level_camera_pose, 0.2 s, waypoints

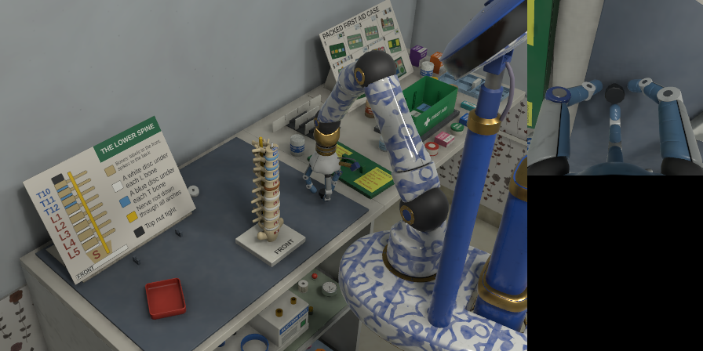R 171 1270 1572, 0 100 -1, -78 0 -62, 43, tips 0 -29 146, 26 15 146, -26 15 146. Base. Camera 2102, 0 61 79, 100 1 0
R543817643500600499422500438043t500500500i500500500m500500500 B500500500

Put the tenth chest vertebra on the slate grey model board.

R543811643501600499422500437048t500497500i503502500m497502500
